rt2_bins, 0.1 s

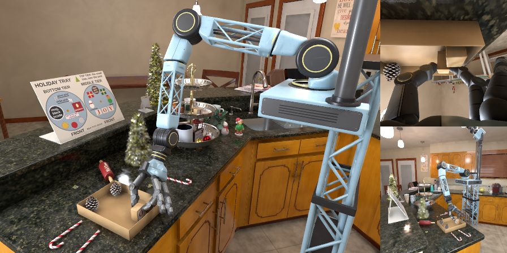R 512 464 55, -7 66 -75, -100 -5 5, 25, tips 0 -26 176, 30 119 162, 0 23 178, -30 118 162. Base. Camera -94 1044 681, 52 -78 -35, -83 -56 1

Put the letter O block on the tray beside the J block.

0 128 128 128 128 128 128 237 128 128 128 128 127 129 128 128 128 128 126 129 128 128 128
